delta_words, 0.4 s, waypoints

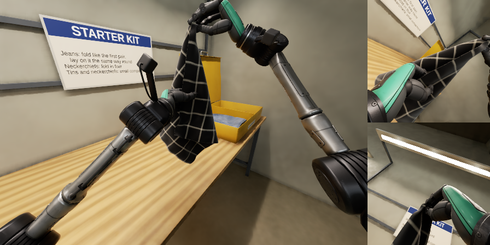R 28 -110 455, -95 18 27, -17 -98 6, 0, tips 14 44 123, 22 54 126, 4 53 124, -13 48 121, -27 50 109. L 30 80 422, 84 0 54, 54 0 -84, 2, tips 16 -42 121, 21 -56 123, 4 -61 124, -13 -58 121, -27 -60 109. Base. Head 0 14. Camera 1313, 0 38 92, 100 0 0

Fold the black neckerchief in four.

R right 0 cw 1t504516493i499488495m500497499l500500500 L left 3 down 33 cw 1 open 4t499505503i500499501m500500501r500501500l500501500 B500500500
